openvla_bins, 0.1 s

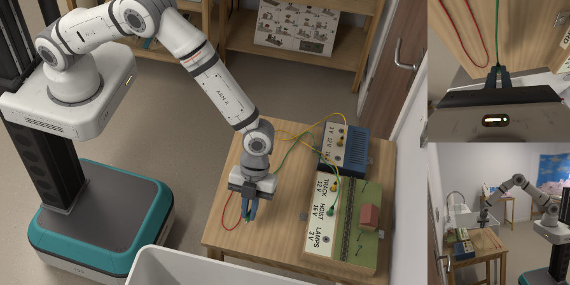R 88 178 1286, -6 85 52, 94 22 -26, 10. Base. Camera 1175, 0 -62 -79

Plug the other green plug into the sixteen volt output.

138 115 124 141 144 128 0 128 128 128
